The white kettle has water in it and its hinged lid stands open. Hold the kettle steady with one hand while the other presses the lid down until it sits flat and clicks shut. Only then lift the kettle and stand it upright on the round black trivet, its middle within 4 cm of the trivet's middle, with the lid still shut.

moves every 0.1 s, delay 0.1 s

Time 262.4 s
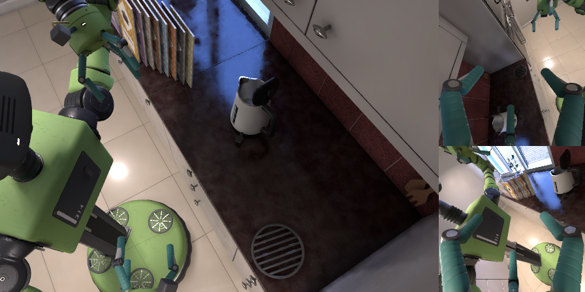C565 R462669272485527595598514512102e429707199 L455635346559548435422513438102e421655434

hold
R500502500 L500502500
R500507500e500506500 L500506500e500506500
R500514500e500514500 L500514500e500514500
R500521500e500521500 L500521500e500522500
R500527500e499527500 L500528500e501527501
R500530500e498529500 L500531500e502529501
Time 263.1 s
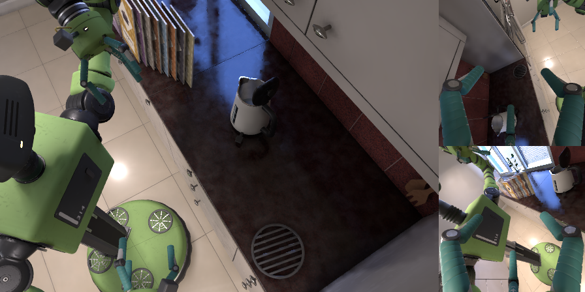C565 R462674272485527595598514512102e429713199 L455640346559548435422513438102e421661434

R500530500e498528500 L500530500e501529501
R500528500e499527500 L500527500e501527500
R500527500e500526500 L500526500e500526500
R500526500e500526500 L500526500e500526500
R500527500e500526500 L500527500e500526500
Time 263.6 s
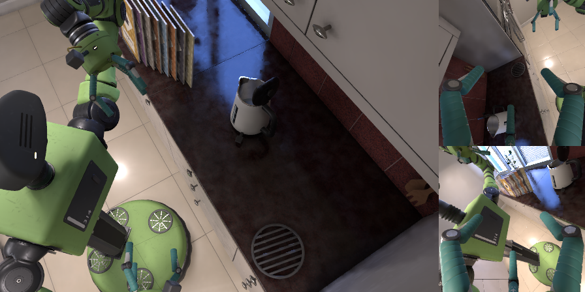C565 R462687272485527595598514512102e428725199 L455652346559548435422513438102e421673434

R500527500e500526500 L500527500e500526500
R500525500e501525500 L500525500e500525500
R500525500e501526500 L500525500e500526500
R500525500e501526500 L500525500e499526500
R500527500e500527500 L500527500e500527500
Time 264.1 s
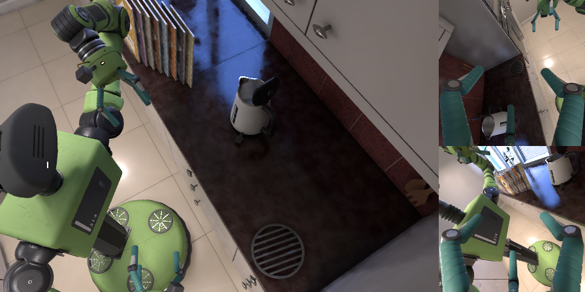C565 R462698272485527595598514512102e428736199 L455663346559548435422513438102e421684434

R500527500e500527500 L500527500e500527500
R500526500e501526500 L500526500e499526500
R500521500e503523500 L500521500e497523499
R500514500e503516500 L500514500e497516498
hold
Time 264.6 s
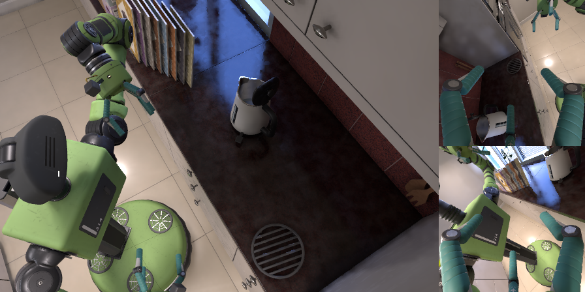C565 R462708272485527595598514512102e429746199 L455673346559548435422513438102e421694434

hold
hold
hold
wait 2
L502501501
L506501504499498501500
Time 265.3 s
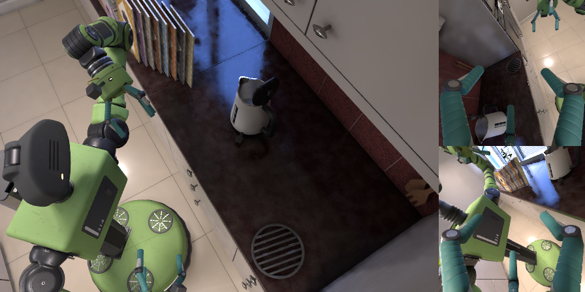C565 R462709272485527595598514512102e429747199 L455674346559548435422513438102e421695434

L512501507499497501500
L518502511498495502500
L524504514498493502500e504508503
L529506518498492503500e504510503
L534509521498490504500e505512504
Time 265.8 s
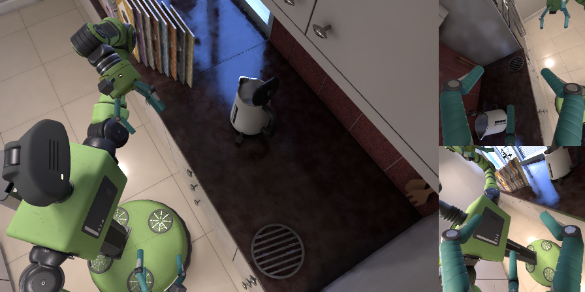C565 R462709272485527595598514512102e429746199 L463676350563548439427509432102e423698434

L538512525498489505500e508515504
L543516527498488506500e512516503
L546520529498487506500e514519503
L549525529499486507500e517519502
L550531530500485508500e516520502
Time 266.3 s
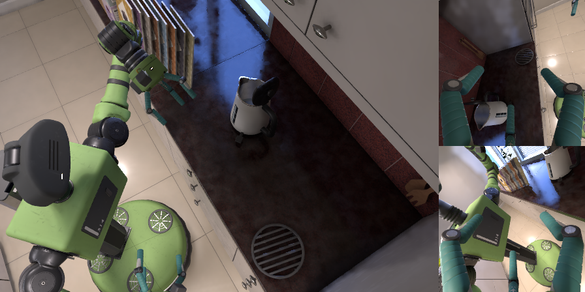C565 R462709272485527595598514512102e429747199 L481682362568552448439501421102e428705436

L551537529501485509500e518519500
L550542528502485509500e520520499
L550547525504485510500e522520498
L548551522506486510500e524520496
L546555519508487511500e524520494
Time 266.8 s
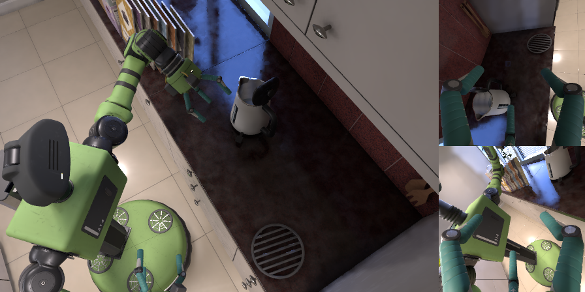C565 R462709272485527595598514512102e429746199 L502700373569563464457496410102e437714435

L542557516509487510500e525520493
Re499499499 L539558513511488510500e526517491
L535558509513489509500e528517489
Re500499499 L532556506515491508500e528514488
L528554503516492507500e529513486
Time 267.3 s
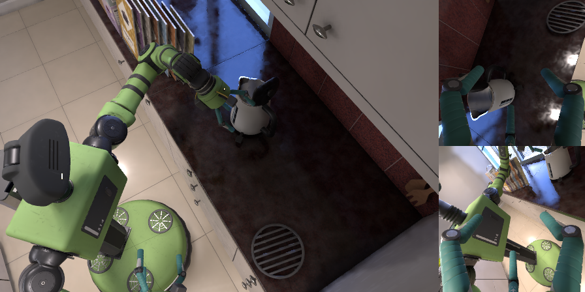C565 R462709272485527595598514512102e429746199 L518724379563577486472506404102e448721432

L525550501517493505500e527511486
L521545499517494504500e526510485
L519541498518495502500e525507484
L516536498518496501500e524506483
L514531497518497500500e522504484
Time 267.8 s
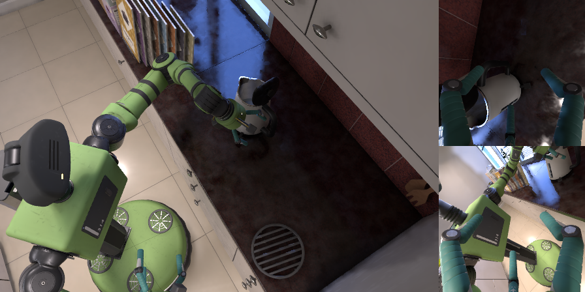C565 R462709272485527595598514512102e429746199 L528743378558581511479528406102e459725425

L512526497517497499500e520503485
L510521497516498498500e518501485
Re502502502 L509517497515499498500e515500487
L508514497513500498500e513499489
L507511498512500498500e512500489
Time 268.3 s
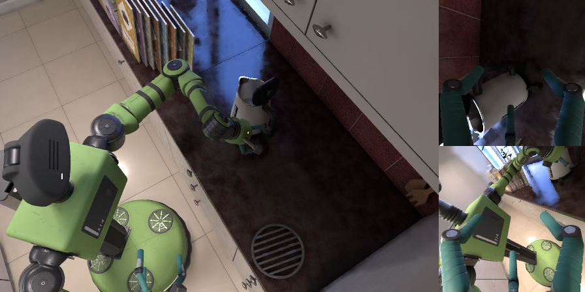C565 R462709272484527595598514512102e429747199 L532752377559575531482549415102e467726420

L506508498510500497500e509499492
L504506498508500497500
L502504499506500498500
R500500500 L501503499504500499500
hold
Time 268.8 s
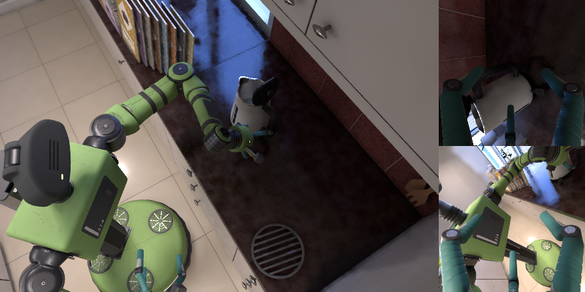C565 R462709272485527595598514512102e429747199 L534755377561569539484560421102e470726417

hold
L500500500501500500500
L500500500
hold
hold
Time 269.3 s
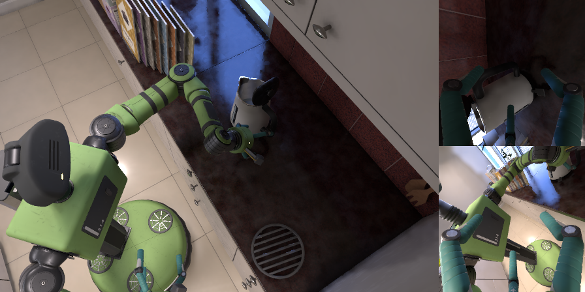C565 R462709272485527595598514512102e429747199 L534755376561568540484561422102e470726416

R503501503498501499475 L504502503500500500475
R507502506496502499460 L508504506
R514503511492505498460 L516509512
R520503516490507497460 L523513516
R522504517488507496461 L530517521
R521504516489506496460 L534518524
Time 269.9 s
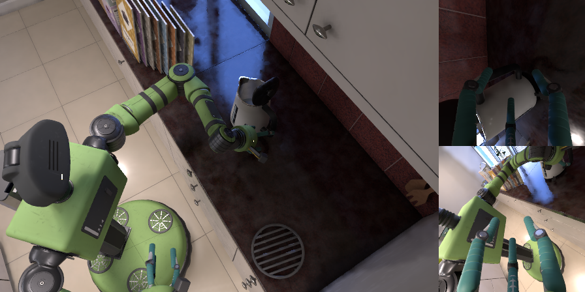C565 R467710276491536593599512505046e434742200 L540758380561568541484561422077e469727417

R515503511492505497462 L533517524
R508502506 L528516522
R503500502 L521512518500501499500
L515509514500501499484
L510506510
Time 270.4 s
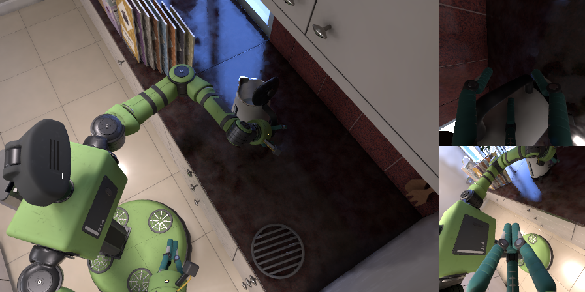C565 R471711280497545589600509499002e437739202 L552765390561568540484561422077e469729418

L506504506
L503502503
hold
hold
L500500500500500500460
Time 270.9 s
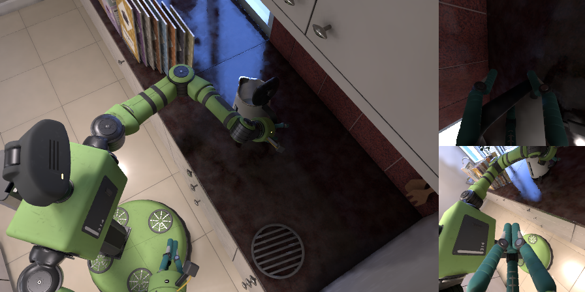C565 R471711280497544590600509499002e437739202 L554766392562568540483561422061e468729418

L500500500499500500460
L500500500499500500460
L500500500500500500463
hold
L500500500
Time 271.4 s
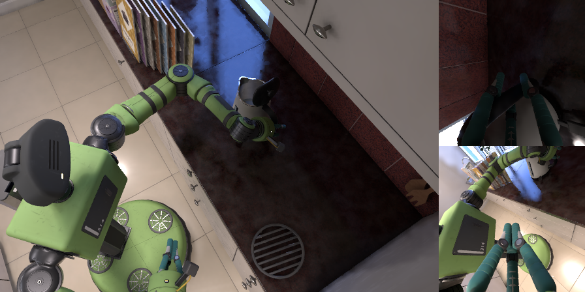C565 R471711280497544590600509499002e437739202 L554766392562568539484560421033e468729418

L500500500501500501490
L500500500501500501490
L500500500502500501490
hold
hold
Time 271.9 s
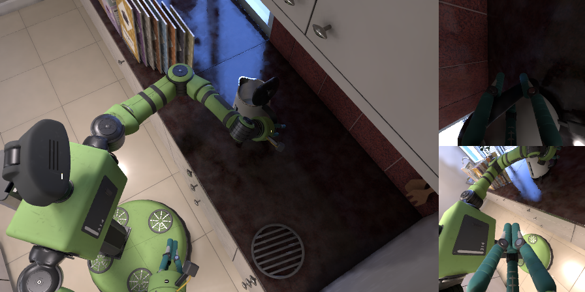C565 R471711280497544590600509499002e437739202 L554766392562568539484559421033e468729418

hold
hold
hold
L500500496502501501500
L499500492
L497500485502503501500
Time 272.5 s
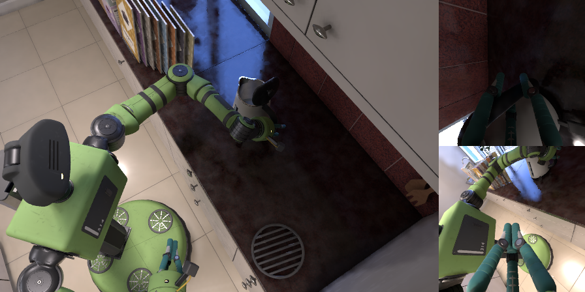C565 R471711280497544590600509499002e437739202 L554766392562568539484560421033e468729418

L495500476501504501500
L493499466500506500500e508499492
L491499459501507500500e511499489
L490499452501509500500
L489499448501510500500
